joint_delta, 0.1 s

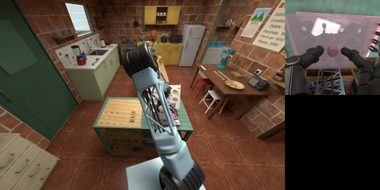R joints -21 39 -47 121 42 37 53, 581 -184 1005, -1 -7 -100, -30 -95 7, 43, tips 0 -34 175, 30 114 166, 0 32 178, -30 113 165. Torso joints 605. Base. Head -15 41. Camera 22 181 1765, 73 -20 -65, -27 -96 0

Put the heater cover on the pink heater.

R500500500500500500500501t500499500i500510492m500501500r500509493 B500500500
